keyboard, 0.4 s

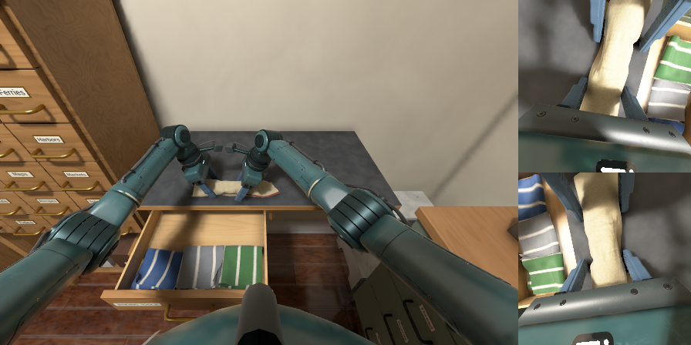R -64 503 477, -43 90 2, -2 -3 100, 66. L -151 500 487, 33 94 5, -1 5 -100, 60. Base. Head 0 42. Camera 1379, 0 67 74, 100 0 0

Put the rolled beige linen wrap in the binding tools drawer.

R> x7 L> x8
